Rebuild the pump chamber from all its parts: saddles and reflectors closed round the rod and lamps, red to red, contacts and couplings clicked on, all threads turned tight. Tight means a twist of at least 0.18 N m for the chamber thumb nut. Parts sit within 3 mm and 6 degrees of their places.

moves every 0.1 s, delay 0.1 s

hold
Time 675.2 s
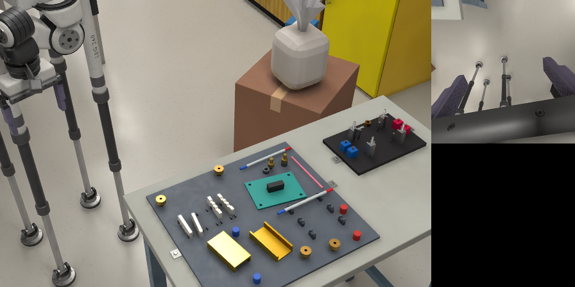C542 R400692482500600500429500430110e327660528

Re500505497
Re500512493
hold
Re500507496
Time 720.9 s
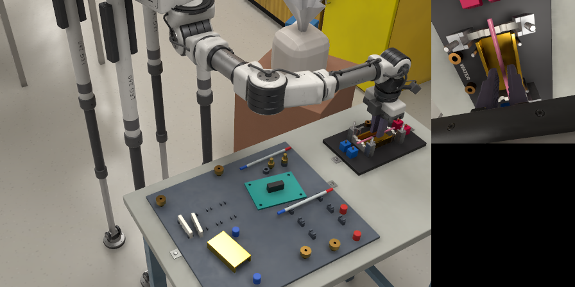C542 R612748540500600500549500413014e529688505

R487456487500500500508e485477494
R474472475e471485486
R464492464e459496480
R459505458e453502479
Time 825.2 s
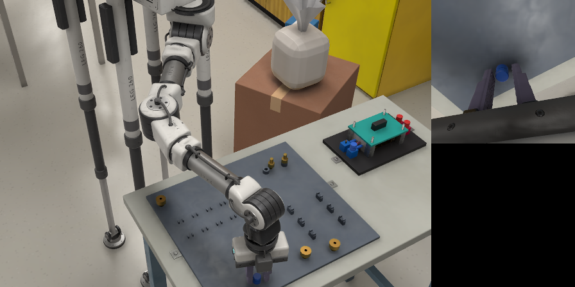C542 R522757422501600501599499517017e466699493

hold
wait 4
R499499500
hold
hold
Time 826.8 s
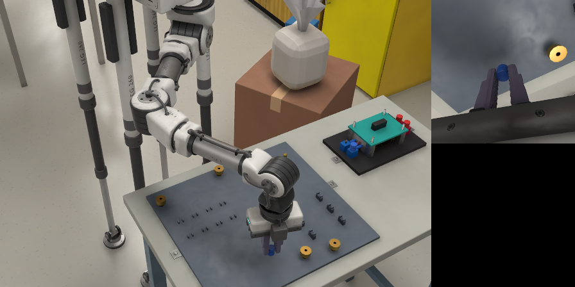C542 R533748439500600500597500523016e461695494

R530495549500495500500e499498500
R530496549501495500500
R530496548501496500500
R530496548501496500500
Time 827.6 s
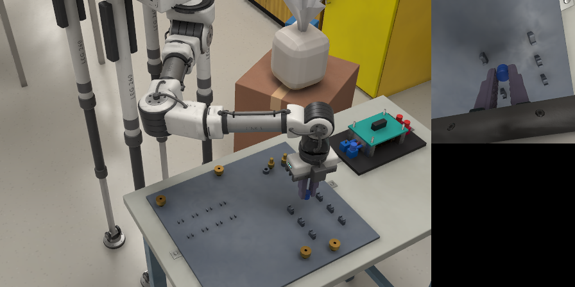C542 R557744479500600500594500534016e469696492

R530495548501495500500
R529496548501496500500
R530496548500496500500
R530495548500496500500
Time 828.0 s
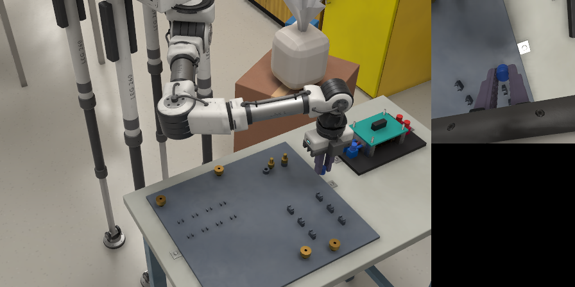C542 R569742499500600500592500540016e481697491

R530495548500496500500
R529496548500496500500
R529497548500495499500
R529499546501495499500
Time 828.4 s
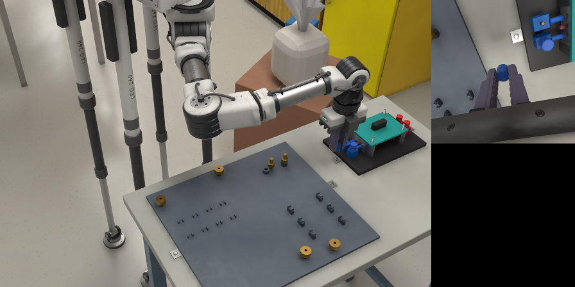C542 R581740518500600500589500546016e497697493

R526503542501496500500
R518512528500497500500
R509519514
R502515504
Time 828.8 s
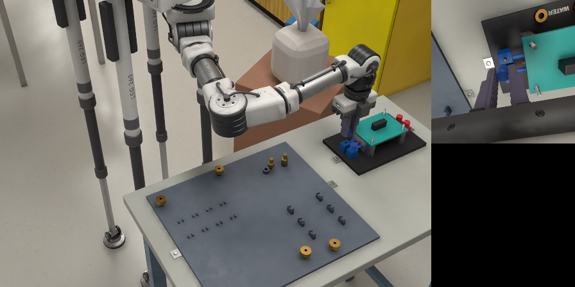C542 R589745531500600500587500550016e507699495

R500506501
hold
hold
R500501500
R500503500
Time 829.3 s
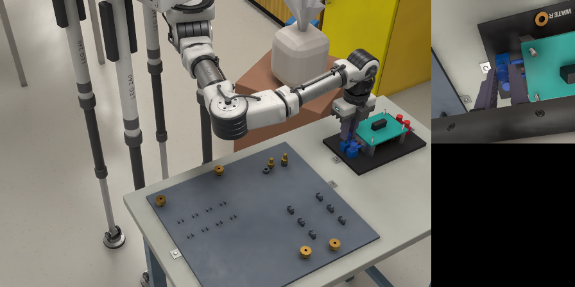C542 R589746531500600500587500550016e507700495

R500505500
R500506500
R500506500
R500506500
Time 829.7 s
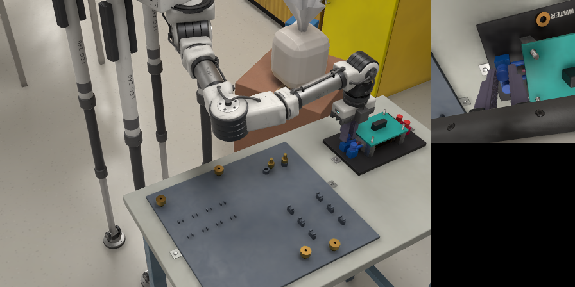C542 R589748531500600500587500550016e507702495

R500506500e498471498
R500506500e498472498
R500505499e499486499
R500508500
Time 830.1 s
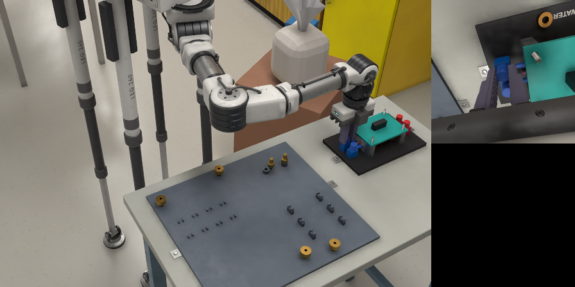C542 R589750531500600500587500550016e507695495

R500510500
R500512500
R500513500
hold
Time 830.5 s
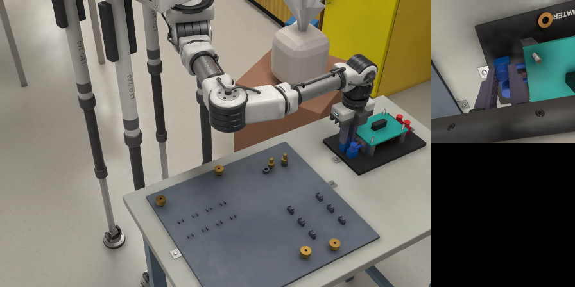C542 R589750531500600500587500550016e507695495

hold
R500509499
R500505499
R500502500
R500499500
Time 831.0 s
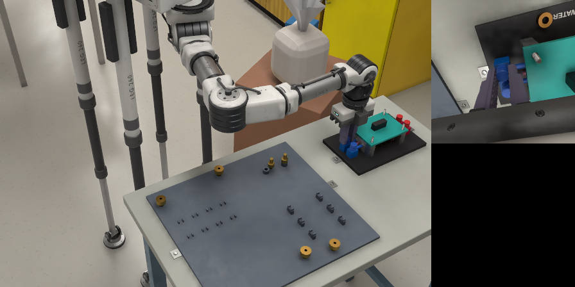C542 R589750531500600500587500550016e507695495

R500498500
hold
hold
R500500500
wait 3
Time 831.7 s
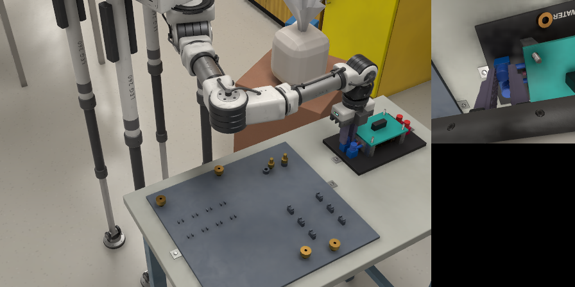C542 R589750531500600500587500550016e507695495

R500500500500500500510
R500500500500500500508
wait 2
R499495500
R498483499
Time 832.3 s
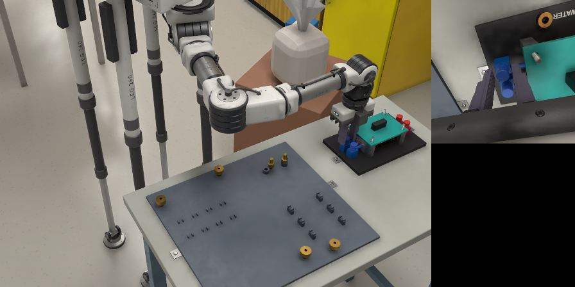C542 R589750531500600500587500550024e506695495

R491476497
R474480491
R459488486e457494491
R451495483e449496492
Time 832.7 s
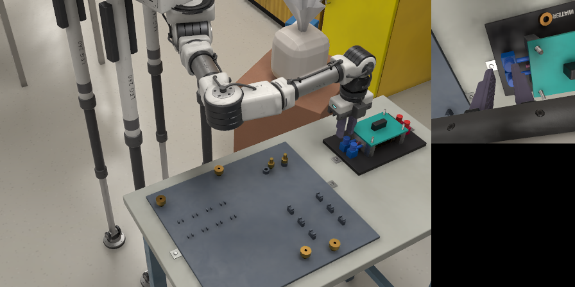C542 R582742529500600500587500550024e497692493

R450499483e448501495
R449501483e445503498
R449501483
R449500483
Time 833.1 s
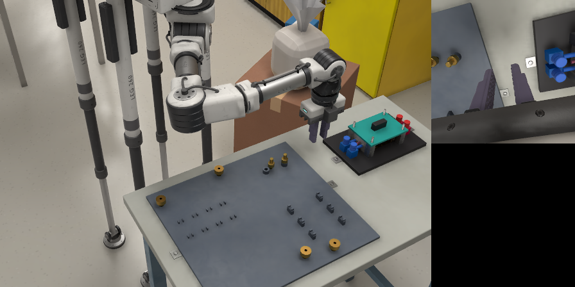C542 R562742522501600500587500550024e474692492

R456503485
R470510490
R483514495
R493510498
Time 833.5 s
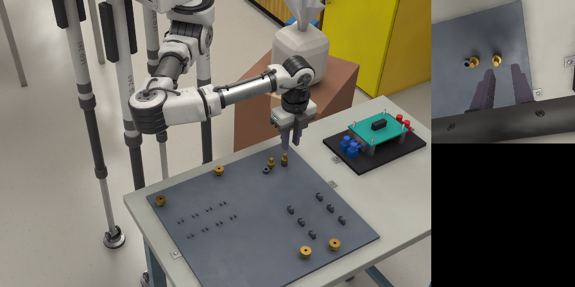C542 R546744517501600500587499550024e459696494

R498503499500500501500
R501500500
hold
R500503500
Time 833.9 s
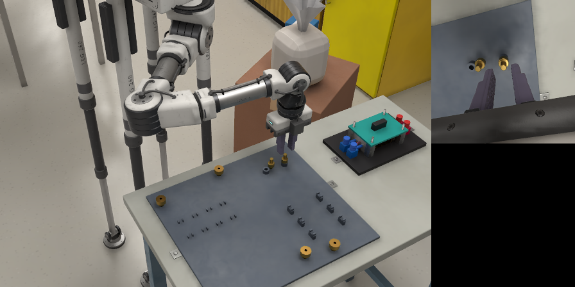C542 R545746516500600500587500550024e459696494

R500509500e498502500
R500515500
R500517500
R500514500
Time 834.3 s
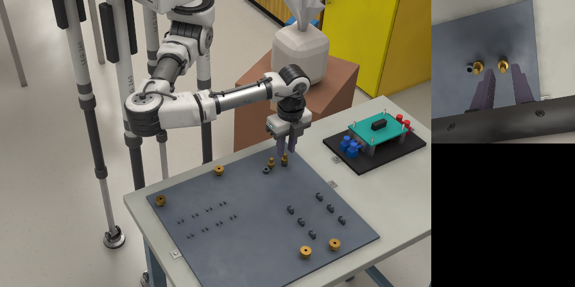C542 R545750516500600500587500550024e458698494

hold
R500502500
R500500500500500500476
hold
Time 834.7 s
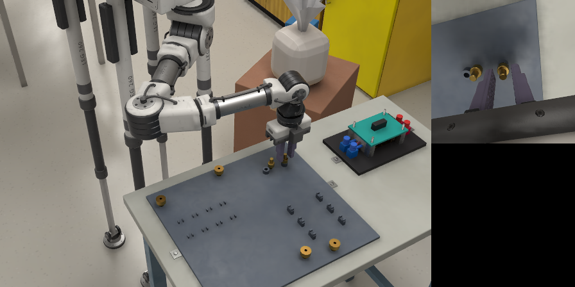C542 R545753516500600500587500550024e458699494

hold
hold
hold
hold
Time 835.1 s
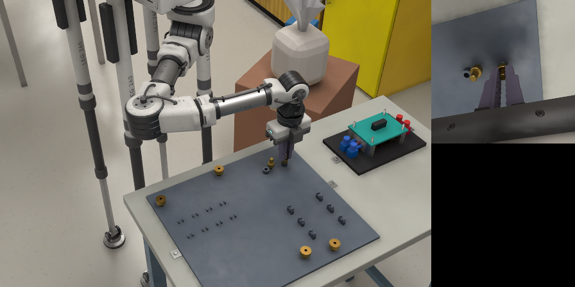C542 R545753516500600500587500550008e458700494

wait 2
R500487500
R502473500
R507461504
R515458510e521473496
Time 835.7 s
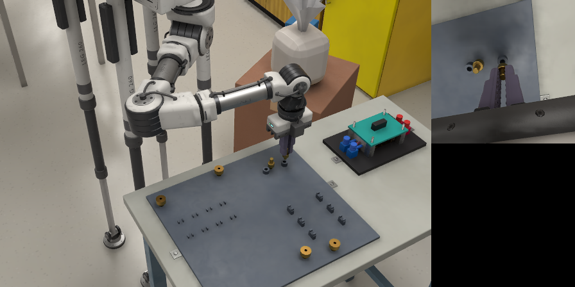C542 R546743517500600500587500550008e460695494

R528469518e537476494
R540483525e551483494
R546493530e558490496
R547496531e559492500
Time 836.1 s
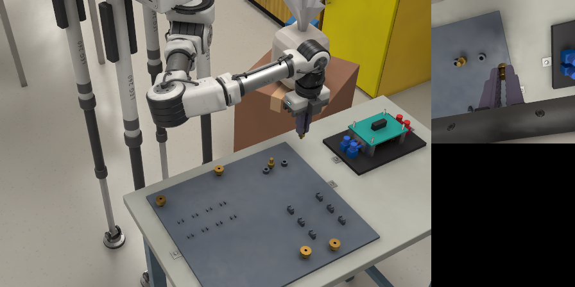C542 R560734526499600500587501550008e479687492

R547496530e556493503
R547495530e556493507
R547495530e555492511
R547495530e553494514
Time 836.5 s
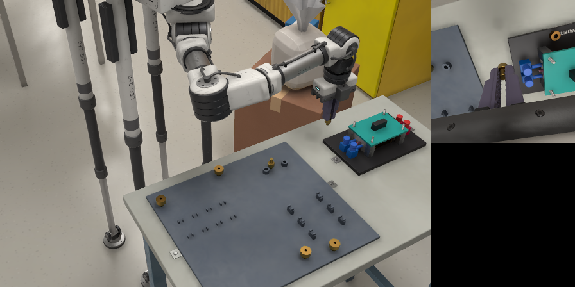C542 R580732538499600500587501550008e502684495

R547495530e553495518
R547495530e551495521
R547495530e549495524
R545497529e546497526
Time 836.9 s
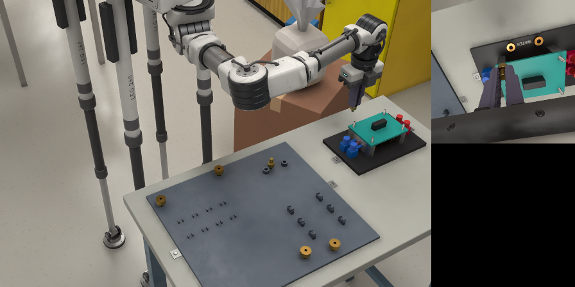C542 R599730551499600500587501550008e524682503

R536507524e535503521
R526518516e524508515
R514529508e511513506
R505533503
